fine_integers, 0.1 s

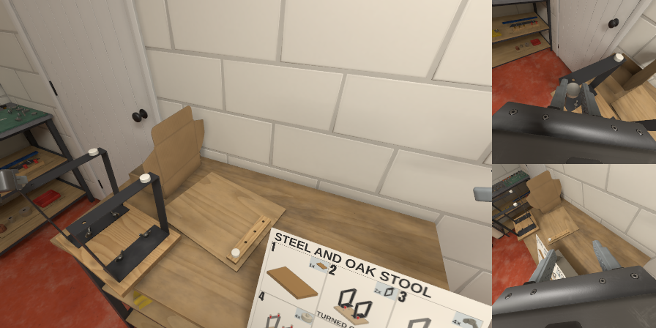R 482 -317 472, 58 58 -57, 71 -70 0, 70. L 475 673 325, 72 39 -58, 48 -88 0, 25. Base. Camera 135 17 723, 78 14 -60, 18 -98 0
48188,-31712,47201,-23170,-9666,-12090,6977,47505,67290,32510,-25296,-6482,-13046,2541,0,0,0

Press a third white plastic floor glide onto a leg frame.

48204,-31781,47169,-23168,-9662,-12091,6977,47435,67186,31514,-25286,-6468,-13074,27,-4,0,-5
